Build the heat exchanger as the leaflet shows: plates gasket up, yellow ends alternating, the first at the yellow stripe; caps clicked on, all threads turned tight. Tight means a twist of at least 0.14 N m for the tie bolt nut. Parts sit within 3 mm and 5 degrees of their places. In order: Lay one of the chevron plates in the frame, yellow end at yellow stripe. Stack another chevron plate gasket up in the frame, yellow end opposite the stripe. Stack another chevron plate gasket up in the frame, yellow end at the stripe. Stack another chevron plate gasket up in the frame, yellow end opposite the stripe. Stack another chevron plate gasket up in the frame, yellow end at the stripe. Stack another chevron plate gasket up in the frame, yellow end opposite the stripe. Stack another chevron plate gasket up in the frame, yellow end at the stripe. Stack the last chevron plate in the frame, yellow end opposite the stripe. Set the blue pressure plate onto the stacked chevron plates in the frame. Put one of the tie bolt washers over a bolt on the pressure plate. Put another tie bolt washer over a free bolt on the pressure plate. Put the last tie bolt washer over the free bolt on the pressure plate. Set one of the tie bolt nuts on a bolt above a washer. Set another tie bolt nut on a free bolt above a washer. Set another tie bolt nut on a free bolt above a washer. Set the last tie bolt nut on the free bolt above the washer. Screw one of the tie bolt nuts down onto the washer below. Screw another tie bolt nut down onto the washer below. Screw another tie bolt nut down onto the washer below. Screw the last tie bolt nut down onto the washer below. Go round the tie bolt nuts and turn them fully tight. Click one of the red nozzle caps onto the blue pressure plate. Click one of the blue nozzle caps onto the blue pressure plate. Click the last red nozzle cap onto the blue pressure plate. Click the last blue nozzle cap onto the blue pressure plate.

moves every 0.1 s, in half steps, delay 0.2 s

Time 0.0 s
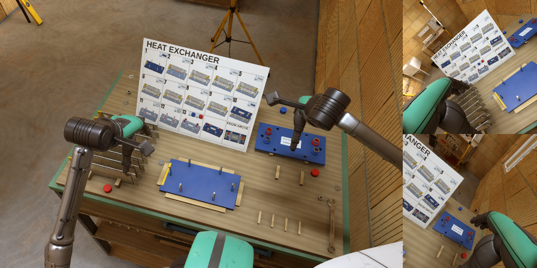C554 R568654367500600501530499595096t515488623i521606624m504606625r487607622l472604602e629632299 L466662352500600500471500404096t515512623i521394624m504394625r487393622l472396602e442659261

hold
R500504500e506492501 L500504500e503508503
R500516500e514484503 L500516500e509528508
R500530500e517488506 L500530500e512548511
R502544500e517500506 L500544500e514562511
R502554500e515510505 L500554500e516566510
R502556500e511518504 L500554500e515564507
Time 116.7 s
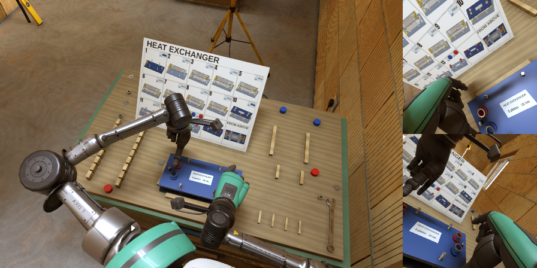C554 R526696346512591540536458583072t515487623i515606624m506544575r490540566l478539559e587668266 L493698374482592465482462409072t515512623i515394623m506457575r490460566l478461560e420658332

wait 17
R500496500t500505502i500495502 L500498500t500490502i500512502
Rt500511502i500489502 L500496500t500485501i500517499
R500496500t500511501i500489501 Lt500485499i500516496
Rt500511500i500488497 Lt500489494i500512488
Rt500509496i500490491 Lt500490488i501512485
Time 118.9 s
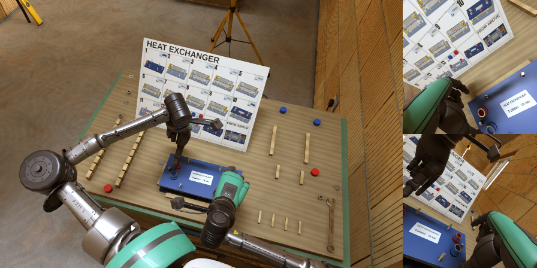C554 R526696346512591540536458583057t515497625i515595626m506543575r490540566l478539559e587668266 L493697374482592465482462409049t515498624i515411623m506457575r490460566l478461560e420658332

Rt500510490i500488484 Lt501489484i501511488
Rt501512483i501489485 Lt501490488i502510494
Ri501490491 Lt501489493i500502498 B498503501
Rt501511491 Lt500497498i500504500 B493510505
Rt500509497 L498500500t500496499i500502500 B487518509
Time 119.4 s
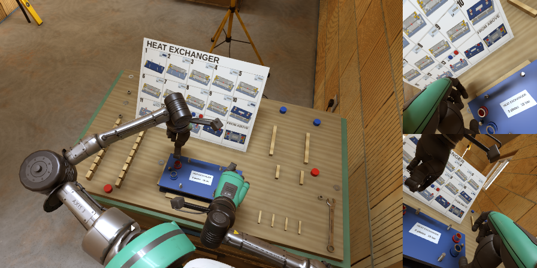C554 R526695346512591540536458583030t516514610i516576608m506543575r490540566l478539559e587668266 L493697374482592465482462409025t516482607i517427608m506457575r490460566l478461560e420658332

Rt500503499i500497500 B482525513
Rt500502500 B479530515
Rt500501500i500498500 Lt500500499i500503499m500500499l501500499 B477533516
Rt500499500 Lt500501500i500501500l501500500 B477532516
Rt500502499i501496499m500500498r500500499l500500499 Lt501500500i500501500 B479530515
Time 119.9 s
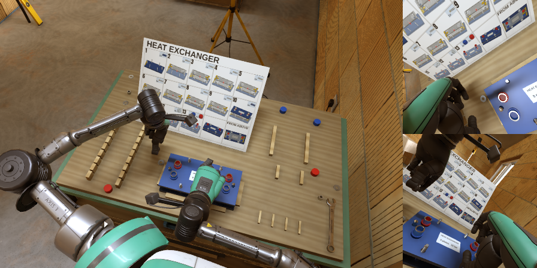C554 R507695350511591541533458585021t517521607i517571608m506543575r490540566l478539559e574668272 L473697377483592464486462409020t516478606i517429608m506457575r490460566l478461560e405658332

Rt500500499i500499500m500500499r499500500l501500500 Lt501499501i500499501 B482526513
Rt500502500 Li500499500 B486520510
Rm500500501r500500501l500500501 Lt500499500 B491512507
Ri500501500 B496506505
B499507509
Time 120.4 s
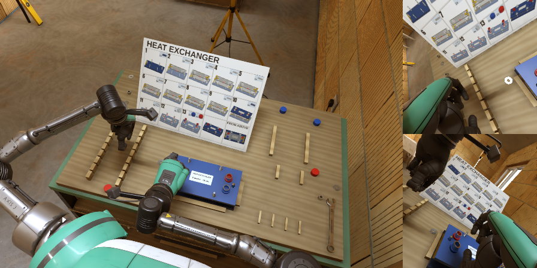C554 R484696354509591541528458586018t516523606i517570608m506543574r490540566l479539559e553668280 L449698379486592463490461408019t517477607i517430608m506457574r490460566l479461559e381658331

B498516520
B495527533
B492535543
B491540548
B491541550
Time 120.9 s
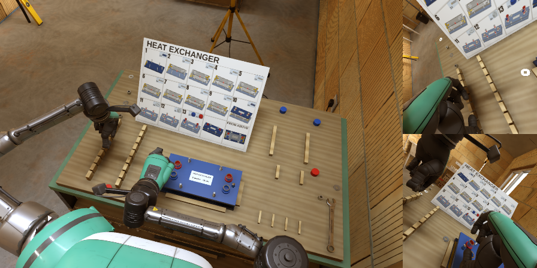C554 R467695361505591542521458588018t516524607i517570608m506544574r490540566l478539560e541668293 L430697382488592462498462408019t517477606i517430607m506457574r490460566l479461559e365658328

B491538548
B492532542
B495525532
B497516520
hold
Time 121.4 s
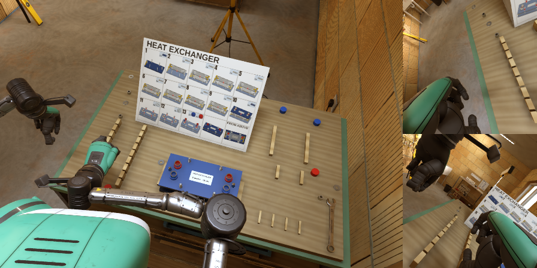C554 R433696367499591542507458591018t516524607i517570608m506544574r490540566l478539560e519668310 L393698383495592461512461409019t517477606i517430607m506457574r490460566l479461559e340658320

hold
hold
hold
hold
hold
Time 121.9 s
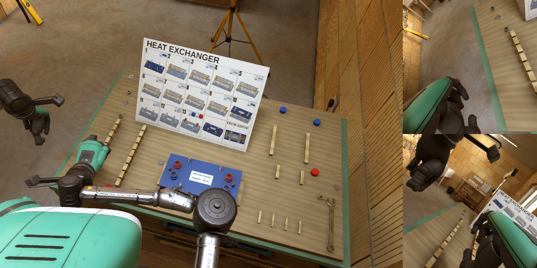C554 R429695367498591542505458591018t516524607i517570608m506544574r490540566l478539560e514668314 L389697382495592461514462409019t517477606i517430607m506457574r490460566l479461559e334658318

hold
hold
R520496500498500500500e519484496 L521502498502504498500
R543492501494498499500e543470491 L543510499505510497500
R577486504490496500500e576486479 L576518498509516498500
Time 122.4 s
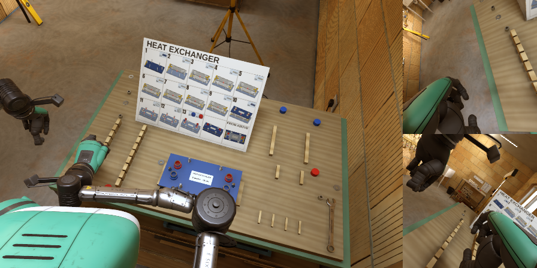C554 R429695368498591542505458591018t516524607i517570608m506544574r490540566l478539560e514668314 L388697382495592461514462409019t517477606i517430607m506457574r490460566l479461559e334658318

R605482504486496499500 L603524497513520497500
R624480504484496499500 L621528497515526495500
R631480501484494497500 L629530497516528493500
R629478497484494497500e602496436 L629532497516528491500
R624478492482494498500e593494430 L628532497516528491500
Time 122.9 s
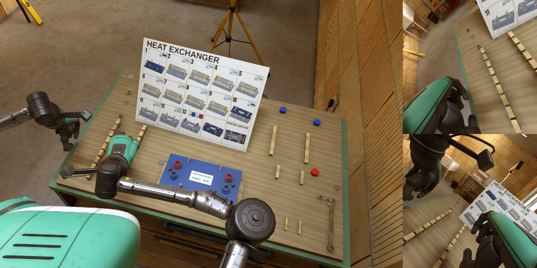C554 R453692368497595532502468595018t516524607i517570608m506544574r490540566l478539560e533666307 L412703382492595471496471404019t517477606i517430607m506457574r490460566l479461559e338661329

R616476474482496498500e583496426 L628532497516528493500
R609476452484496497500e574492420 L628532497518528494500
R599478429484494497500 L628532495518528494500
R592478413482494496500 L626532494516526493500
R588478406480496498500 L621532497516526493500e585536551
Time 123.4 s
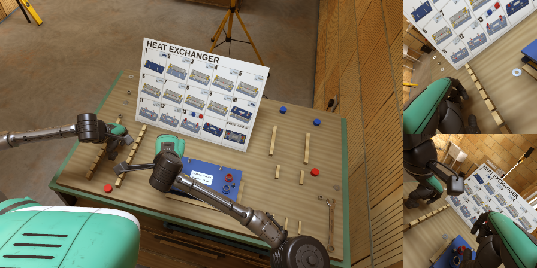C554 R487685358498599517496483598018t516524607i517570608m506544574r490540566l478539560e561665283 L449713381494599489467487406019t517477606i517430607m506457574r490460566l479461559e358674354

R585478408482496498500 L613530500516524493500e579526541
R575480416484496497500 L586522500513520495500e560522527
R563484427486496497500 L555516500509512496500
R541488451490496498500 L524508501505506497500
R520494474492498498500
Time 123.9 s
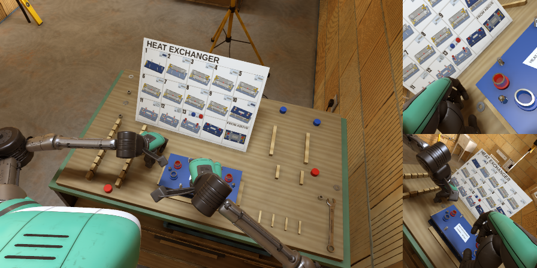C554 R508680334500600504492496600018t516524607i517570608m506544574r490540566l478539560e572664258 L475719380498600501449500414019t517477606i517430607m506457574r490460566l479461559e377681363

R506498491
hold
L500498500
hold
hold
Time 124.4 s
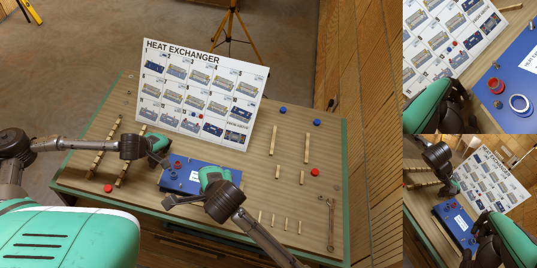C554 R510679331500600501491499600018t516524607i517570608m506544574r490540566l478539560e572664254 L476720380499600501449501414019t517477606i517430607m506457574r490460566l479461559e378682363

hold
R513486499500504500500 L504500509
R529468498500508500500 L510500521
R552442497500516500500 L519498535
R569420494500520500500e500470480 L525498546498500498500
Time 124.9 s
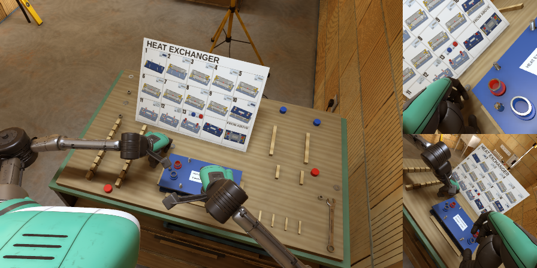C554 R512678331500600500493500600018t516524607i517570608m506544574r490540566l478539560e572663254 L477719381499600501449501414019t517477606i517430607m506457574r490460566l479461559e378682363

R581406495500524500500e500466480 L525504544
R585402494500526500500e496464491 L521512535
R583404493500526498500e497468497 L512520521
R577410494500524498500 L504522509t500497500i500503500
R560430495500518498500 L500518502t500495500i500505500
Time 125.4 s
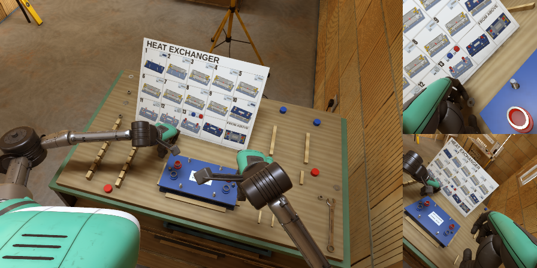C554 R534653329500600501515499599018t516524607i517570608m506544574r490540566l478539560e572655249 L483721391500600500449500414019t517477606i517430607m506457574r490460566l479461559e384683365

R542450497500512500500 L500508500
R521476498 Li500505500
R506492499 Lt500498500i500505500
R500500500500502498500
L498498500t501498500i501505500
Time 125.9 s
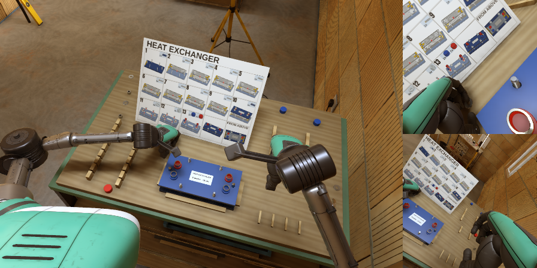C554 R543642328500600501524499597018t516524607i517570608m506544574r490540566l478539560e571651250 L483724391500600501449501414010t517472606i518436607m506457574r490460566l479461559e384684365

L500488500t500497500i500504500
L503472497t500497500i500505500
L509444488t500496500i500505500
L517420477t500496500i500505500
L531408462i500505500e537466516
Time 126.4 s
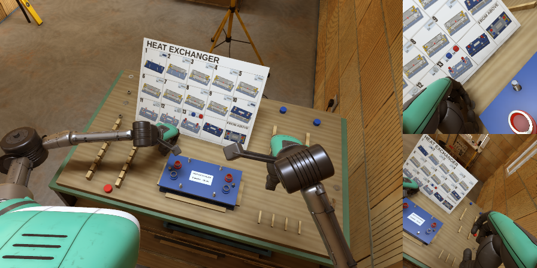C554 R543642328500600501525499597018t516524607i517570608m506544574r490540566l478539560e571651250 L483720391500600501449500414004t517468606i518442608m506457574r490460566l479461559e384683365

L544410446t500497500i501505500
L559430427t500497500
L569456415t500497500
L578480404t500497500
L581496399t500496500e601492497
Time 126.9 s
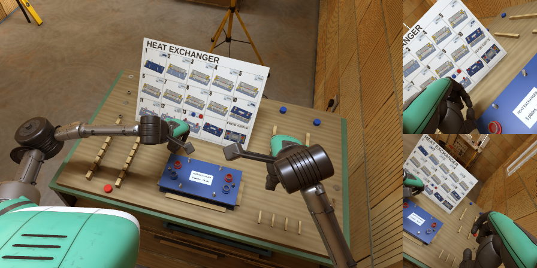C554 R543642328500600501525499597018t516524607i517570608m506544574r490540566l478539560e571651251 L496699375500600501449501414000t517463607i519449608m506457574r490460566l479461559e401675369

L581508397t500495500e603492489
L579512400t500499499i500502499e600496481
L567516414t500498498i500503498m500500499r500500499l500500499e587502476
L553516434m500500497r500500497l500500497e564494479
L529512461e533490489
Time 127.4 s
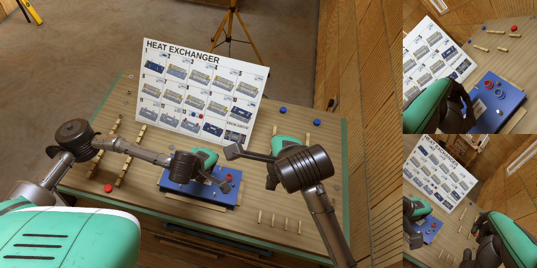C554 R543642328500600501525499597018t516524607i517570608m506544574r490540566l478539560e571651251 L516700349500600501449501414000t517461607i519449608m506457573r490460566l479461559e428674365

L509504486t501498499m500500497r500500497
Lm500500498r499499498l500499498
Lm500499498
Lr500499499
hold
